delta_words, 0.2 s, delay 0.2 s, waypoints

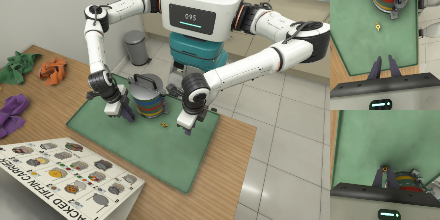R -208 659 362, 16 99 -3, 14 0 99, 14. L 55 597 270, 0 100 0, 51 0 86, 26. Base. Camera 679, -6 85 52, 100 7 0

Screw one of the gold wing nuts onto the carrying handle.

R up 49 tipaway 0 close 14 L tipleft 1 B500500500
